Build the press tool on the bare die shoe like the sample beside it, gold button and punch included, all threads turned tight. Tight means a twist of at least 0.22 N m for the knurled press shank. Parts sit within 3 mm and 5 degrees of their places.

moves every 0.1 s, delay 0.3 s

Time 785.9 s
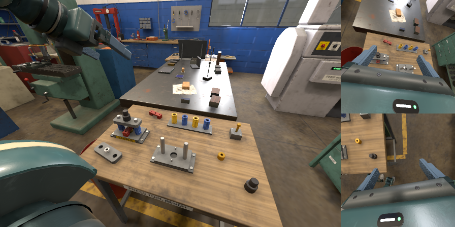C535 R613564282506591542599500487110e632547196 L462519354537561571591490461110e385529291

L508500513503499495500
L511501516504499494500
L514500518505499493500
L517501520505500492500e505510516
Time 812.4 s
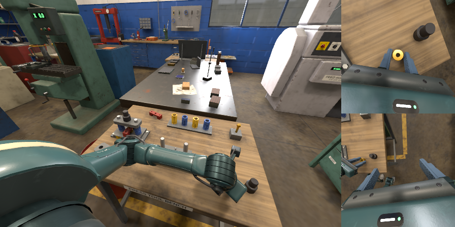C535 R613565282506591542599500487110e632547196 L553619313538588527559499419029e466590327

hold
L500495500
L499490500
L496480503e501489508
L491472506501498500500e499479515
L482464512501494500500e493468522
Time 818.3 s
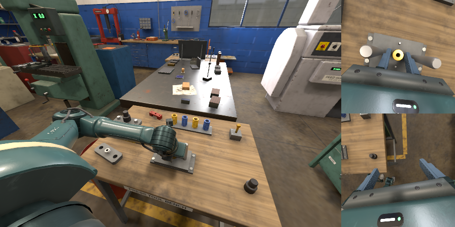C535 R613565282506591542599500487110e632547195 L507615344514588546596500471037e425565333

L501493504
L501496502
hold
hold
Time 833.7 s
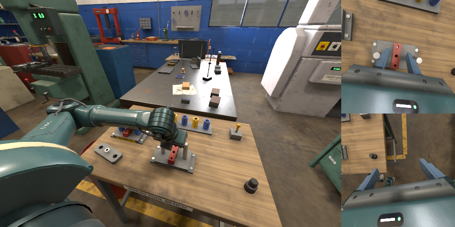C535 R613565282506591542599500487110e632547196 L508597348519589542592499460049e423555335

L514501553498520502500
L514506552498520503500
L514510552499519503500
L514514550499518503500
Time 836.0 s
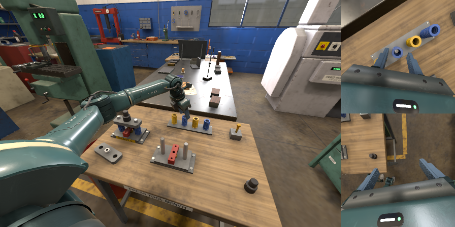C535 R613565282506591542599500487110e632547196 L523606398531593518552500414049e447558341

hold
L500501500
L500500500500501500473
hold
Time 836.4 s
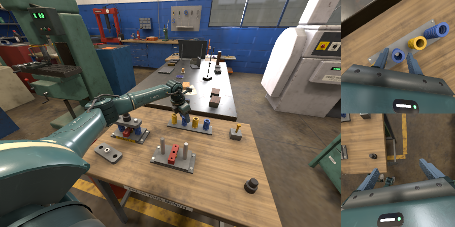C535 R613565282506591542599500487110e632547196 L523610398531593518552500414049e448560341

hold
hold
hold
hold
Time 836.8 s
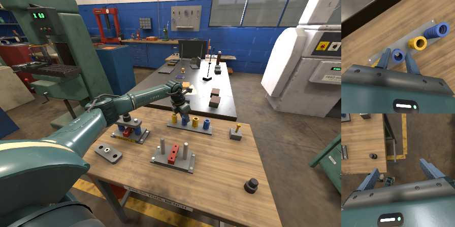C535 R613565282506591542599500487110e632547196 L523610398531593518551500414032e448560341

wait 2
L500495500
L499489499
L499482498
L497478496500499500500e494487502
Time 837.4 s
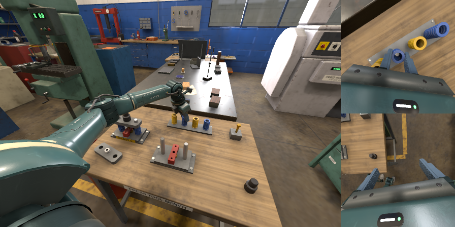C535 R613565282506591542599500487110e632547195 L523610398531593518551500414031e448559341

L493473487500497500500
L487471476500496500500
L481472465500495500500
L478473460500494500500
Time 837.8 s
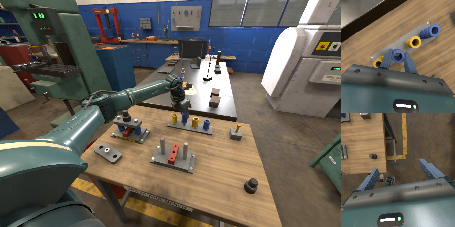C535 R613565282506591542599500487110e632547195 L522601396530593519553500415031e445555342

L477476457499493500500
L476478456499493500500
L475480455499493500500
L475481455499493500500
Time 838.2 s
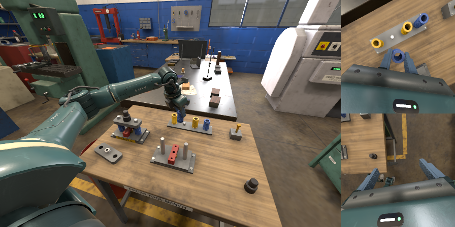C535 R613565282506591542599500487110e632547195 L515591383529593522558501419031e434552339

L475483454499493501500
L476485455499493501500
L479491460500494500500
L482498466500496500500
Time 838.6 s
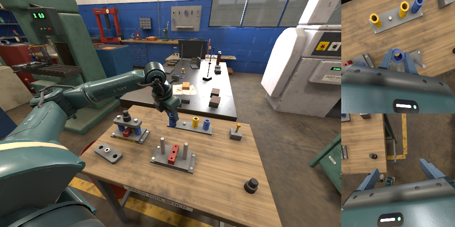C535 R613565282506591542599500487110e632547195 L504582362526593524567500426031e418548333

L488504478
L494507489499499500500
L498507496
L499505499
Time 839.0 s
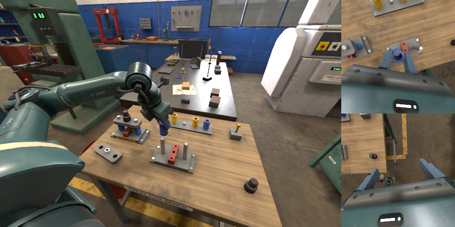C535 R613565282506591542599500487110e632547196 L496580348525593526572501430031e410546328

L500502500
hold
hold
hold
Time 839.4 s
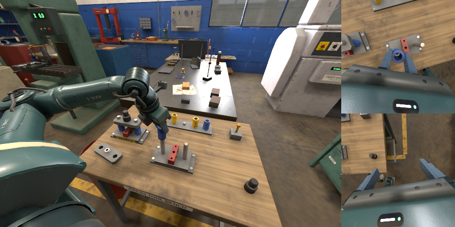C535 R613565282506591542599500487110e632547196 L496582347525593526572500431031e409547327

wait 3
L500502500
L500505501
L500507501
L500507500
L500507500
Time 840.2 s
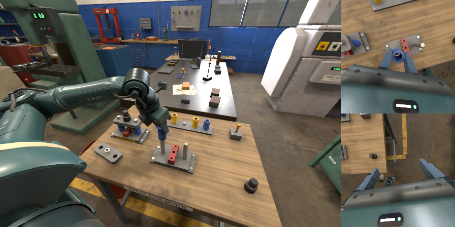C535 R613565282506591542599500487110e632547196 L496583347525593526572500431031e409547327

L500509500
L500513500
L500519499
L500524500
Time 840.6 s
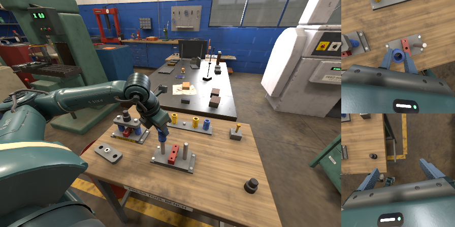C535 R613565282506591542599500487110e632547196 L496587347525593526572500431031e409548327

L500527500
L500528500
L500526500
L500520500e501501500
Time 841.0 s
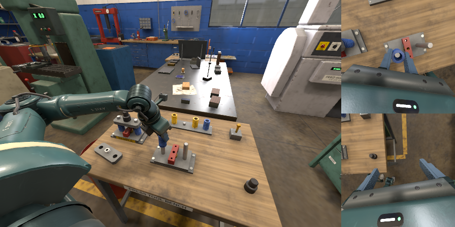C535 R613565282506591542599500487110e632547196 L496595347524593526572500431031e408550326

L500514499
L500508500
L500506500
L500503500
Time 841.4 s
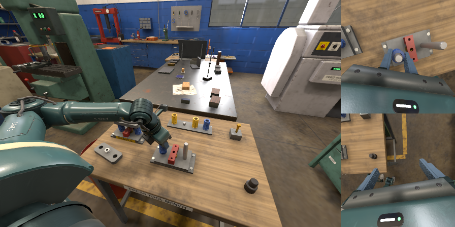C535 R613565282506591542599500487110e632547196 L496605347524593526572501431031e408552325

hold
hold
L500500500500500500514
hold
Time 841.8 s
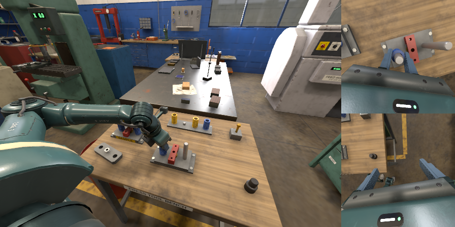C535 R613565282506591542599500487110e632547196 L496607347524593526572500431031e408552325

hold
hold
hold
hold
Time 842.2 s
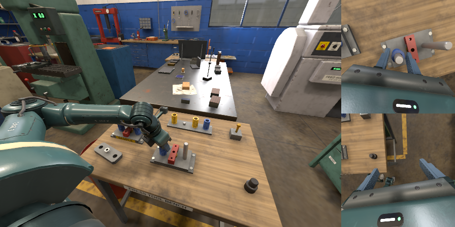C535 R613565282506591542599500487110e632547196 L496607347524593526572500431045e408552325

L500494500
L502487501500501500504
L508480507500502500500
L517478514501504499500
L529480523501507499500
L539484530502510498500
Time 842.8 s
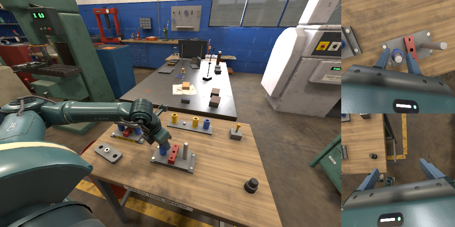C535 R613564282506591542599500487110e632547196 L497602348525593526571500430049e409551326

L545488535502511497500
L546492536502511497500
L546495536502511497500
L546497536503511497500
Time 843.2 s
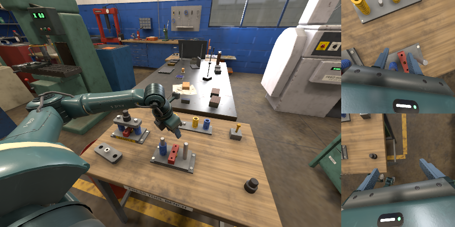C535 R613565282506591542599500487110e632547196 L512595360531592524562500421049e422553334

L546499536503511497500
L546501536502511497500
L544506534502511497500
L540511531502509497500
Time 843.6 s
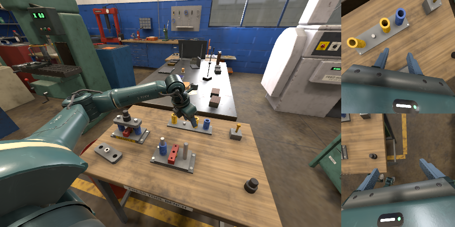C535 R613565282506591542599500487110e632547196 L529594373537591521550500413049e435555339

L530515522501506498500
L518515513501503499500
L508511506
L503506503
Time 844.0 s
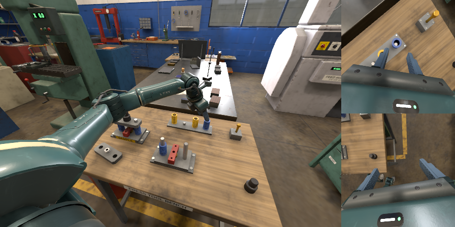C535 R613565282506591542599500487110e632547196 L547598387543589516536499407049e458556342

hold
L500502500
hold
hold
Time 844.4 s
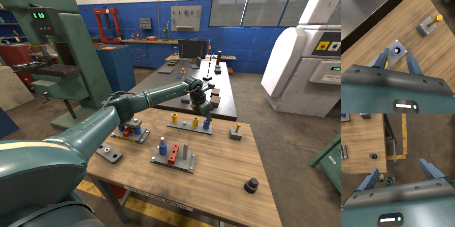C535 R613565282506591542599500487110e632547196 L549601388543589516536500407049e461558342

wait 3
L503503502
L506508504
L507517504500500499500
L506522503
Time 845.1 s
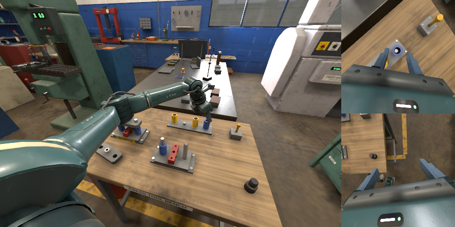C535 R613565282506591542599500487110e632547196 L549601388543589517536500407049e461558342

L503519501
L501512500
hold
hold
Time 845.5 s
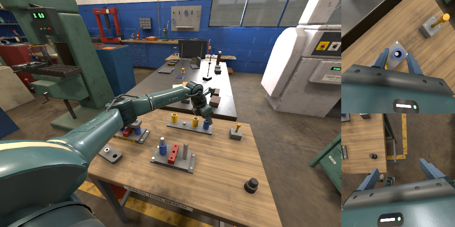C535 R613565282506591542599500487110e632547196 L552607390544588516536500407049e464560341

L500500500
L500500500500500500474
hold
hold
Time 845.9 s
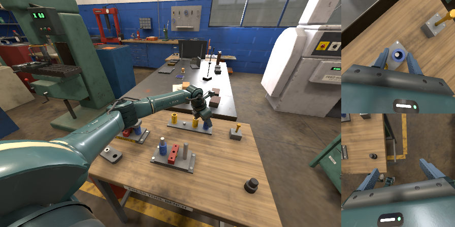C535 R613565282506591542599500487110e632547196 L552610390544588517536500407049e464562341

hold
hold
hold
hold
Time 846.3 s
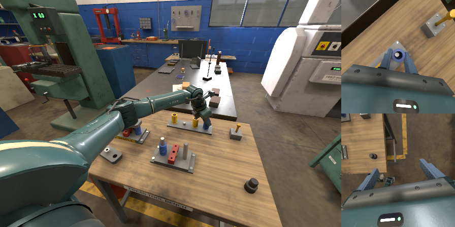C535 R613565282506591542599500487110e632547196 L552610390544588517536500407032e464562341

hold
L500495500
L500489500
L500482499
L497477496
L490473486500499500500
L483470476500497500500
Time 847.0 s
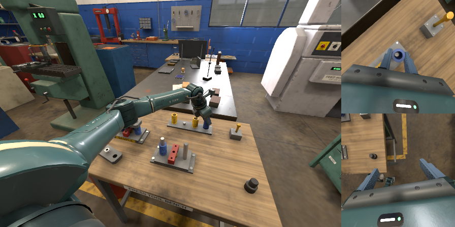C535 R613565282506591542599500487110e632547196 L552606390544588517536500407032e464560341

L478471467500496500500
L474473462500496500500e463488500
L472476459499496500500
L471478457499496500500
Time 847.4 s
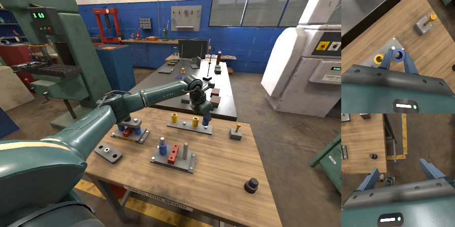C535 R613565282506591542599500487110e632547196 L546595381544588519539500408032e453556342

L471480457499496500500
L471481457499495501500
L470483456499495501500
L470485457500496500500
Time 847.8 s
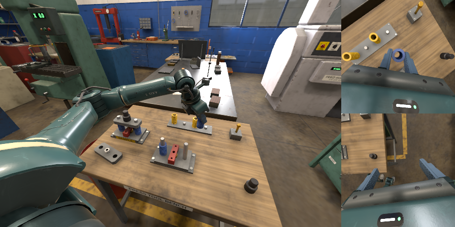C535 R613565282506591542599500487110e632547196 L535585364543588521545500410032e439552341

L473491461500497500500
L478498468499498500500
L486505479499498500500
L493508489
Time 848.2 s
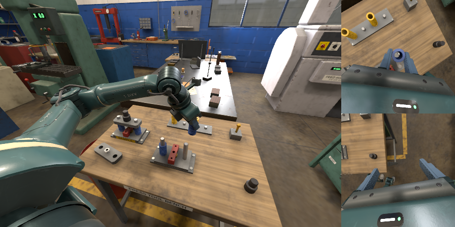C535 R613565282506591542599500487110e632547196 L523579346541588524550500413032e428550338

L498507495
L500504498
L500502500
hold
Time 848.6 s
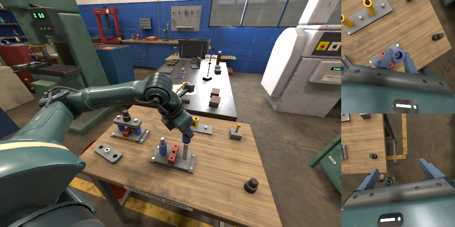C535 R613565282506591542599500487110e632547196 L519581340541588524552500414032e424550336

hold
hold
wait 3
L500502500
L500505500
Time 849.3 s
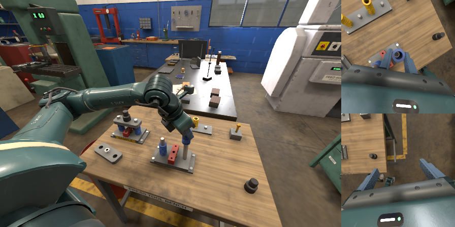C535 R613565282506591542599500487110e632547196 L519582340541588524551500414032e424550336

L500507500
L500507500
L500508499e500500499
L500509499e499501499
L500514500e499504498
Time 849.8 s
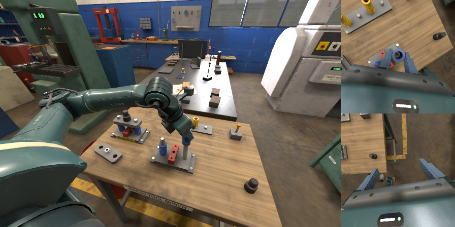C535 R613565282506591542599500487110e632547196 L519584340541588524551500414032e424552336

L500520500e498507498
L500525500
L500527500
L500527500
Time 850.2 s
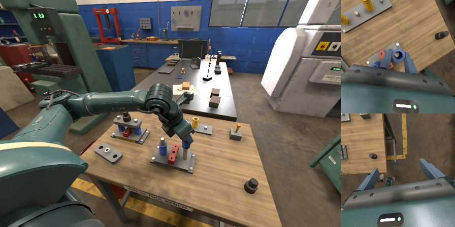C535 R613565282506591542599500487110e632547195 L519590340541588524552500414032e423554335

L500526500
L500521500
L500514500
L500509499
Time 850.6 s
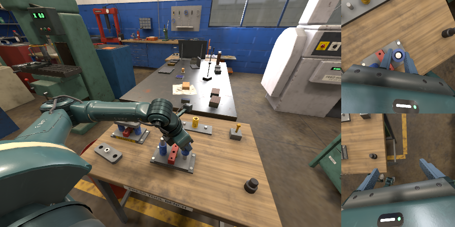C535 R613565282506591542599500487110e632547196 L519599340541588524551500414032e422556334

L500506499
hold
hold
hold
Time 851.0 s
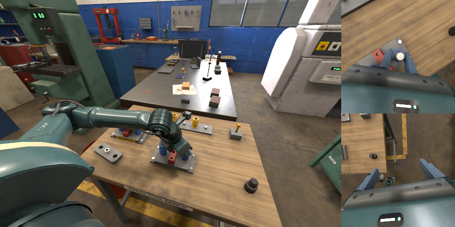C535 R613565282506591542599500487110e632547196 L519607340541588524551500414032e422560333

L500500500500500500513
hold
hold
hold
hold
